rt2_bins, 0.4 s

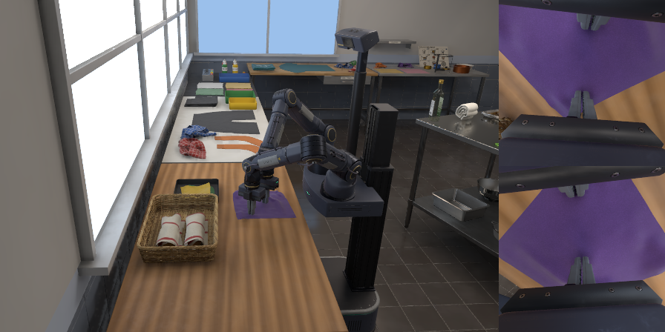R 396 136 20, 0 0 -100, 81 -59 0, 3. L 467 233 16, 0 0 -100, -81 59 0, 3. Base. Camera 616 1813 905, -8 -92 -39, -100 8 2

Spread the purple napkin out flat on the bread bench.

0 128 128 124 128 128 128 240 128 128 124 128 128 128 239 128 128 128
